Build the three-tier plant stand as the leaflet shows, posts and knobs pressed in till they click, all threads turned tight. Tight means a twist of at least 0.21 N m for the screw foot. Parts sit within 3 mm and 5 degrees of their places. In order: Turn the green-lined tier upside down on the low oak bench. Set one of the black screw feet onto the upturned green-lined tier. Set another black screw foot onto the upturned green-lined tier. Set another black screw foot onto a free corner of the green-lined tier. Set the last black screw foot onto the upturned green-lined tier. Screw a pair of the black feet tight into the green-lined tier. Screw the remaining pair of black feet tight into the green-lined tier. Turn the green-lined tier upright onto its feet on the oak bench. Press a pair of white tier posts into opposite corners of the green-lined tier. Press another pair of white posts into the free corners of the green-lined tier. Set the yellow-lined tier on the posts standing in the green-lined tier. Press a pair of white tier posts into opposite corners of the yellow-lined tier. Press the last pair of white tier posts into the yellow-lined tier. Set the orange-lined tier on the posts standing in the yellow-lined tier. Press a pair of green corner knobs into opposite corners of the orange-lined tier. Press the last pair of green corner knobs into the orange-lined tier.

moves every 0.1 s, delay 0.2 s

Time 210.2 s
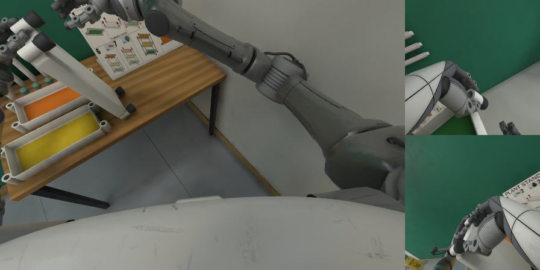C561 R417553356419521445443496582044t514521634i526580635m507581635r489544570e545582338 L383565360575471560564510424020t515469634i526435636m507431635r489453560e376619232 E494561

R484455505504509489500e482437515 L529492521493500510500t501486496i498509497
R508451516507505488500e501428517 L537490528491499512500t501485496
R527453525509502488500 L544490532489499514500t501485496
R535457526509500488500 L546489534488499515500t501485496
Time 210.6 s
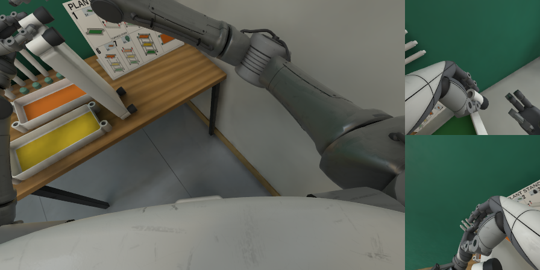C561 R405538357417534457454501589044t514521634i526580635m507581635r489544571e538560343 L391563367577483561563511423020t515469634i526434636m507431635r489453560e382623245 E494561

R538460526509499489500 L546489534488500516500t501485496
R538460525509498489500 L546491534488500515500t501485496
R538461525509498489500 L546496534488500515500t501485496
R539460525509498489500 L546499534489500515500t501485496
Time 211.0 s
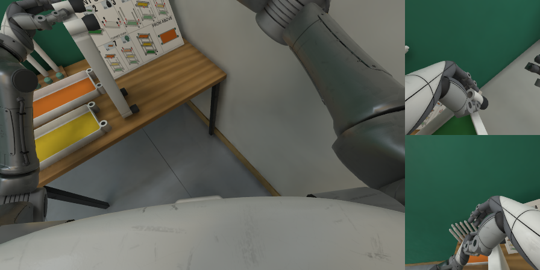C561 R419521368424552462454497588044t514521634i526580635m507581635r489544571e546538346 L409561381578510562561510422020t515469634i526435636m507431635r489453560e384618267 E494561

R539461525509498489500 L546504534489500516500t501485496
R538462526509498489500 L546508534488500516500t501485496
R537462526509498489500 L545512534488500515500t501485496
R537462526509499489500 L544515533488500515500t501484495
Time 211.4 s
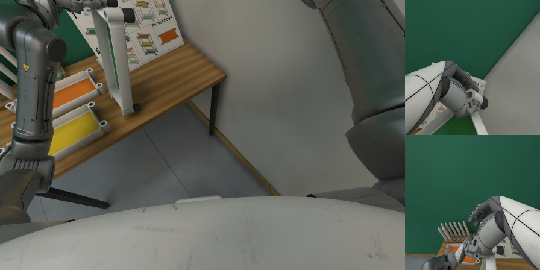C561 R434506379434568467450493586044t514521634i526580635m507581635r489544571e551521343 L427562396573536558559510420020t515469634i526435636m507431635r489453560e389608287 E494561

R537462525509499489500 L544519532488500515500t501484495
R537462524510498489500 L543523531488500515500t501484496e526476537
R534465522509498490500 L541527530489500515500t501484496e528477534
R530469519508499491500 L539529529489500515500t501484495
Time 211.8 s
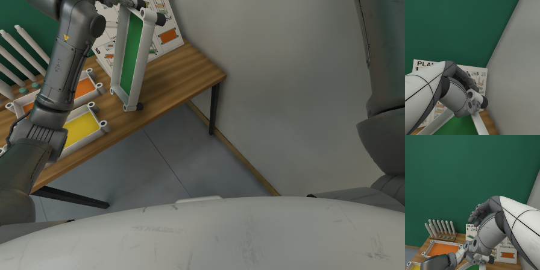C561 R449492391446580475447490584044t514521634i526580635m507581635r489544571e548505338 L444570409562560550558508419020t515470634i526435636m507431635r489453560e398598304 E494561

R523477514506500493500 L535533525488500515500t501484495
R516484509504500495500 L531537522487500515500t501484495
R508493504503500497500 L526541518488500516500t501484495
L522543516488501516500t501484495
